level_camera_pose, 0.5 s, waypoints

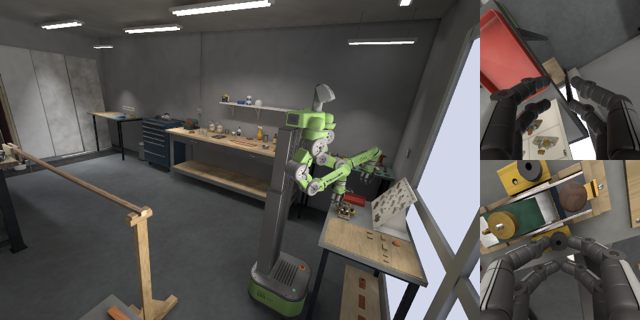R 749 714 1333, 5 100 2, -75 5 -66, 18, tips 18 -18 146, 18 16 146, -18 8 143, -18 -8 144. L 1081 631 1581, 0 100 0, 89 0 46, 26, tips 18 21 146, 18 -21 147, -18 -21 147, -18 21 147. Base. Camera 766, 3 32 95, 100 -8 0
R687679583505600502425505434018t500500500i500500500m500500500r500500500 L770658645500600500589500546026t500500500i500500500m500500500r500500500 B500500500

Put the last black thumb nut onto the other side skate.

R691679584526596500406526520003t500506498i500491497r500500499
